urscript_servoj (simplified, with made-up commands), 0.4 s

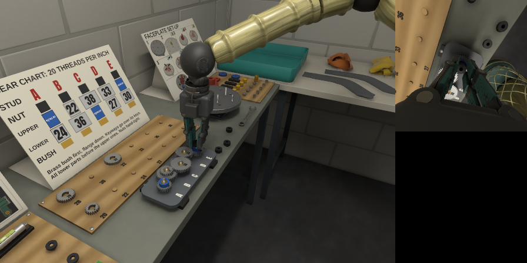R joints 115 34 58 101 -72 -70 130, 755 -120 70, 0 0 -100, -95 -31 0, 19. Torso joints 564. Camera 356 402 509, 51 -67 -53, -79 -61 1
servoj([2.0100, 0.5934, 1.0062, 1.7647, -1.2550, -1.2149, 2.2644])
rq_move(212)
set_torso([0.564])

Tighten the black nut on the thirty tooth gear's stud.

servoj([2.0121, 0.5915, 1.0045, 1.7626, -1.2517, -1.2140, 2.2769])
rq_move(255)
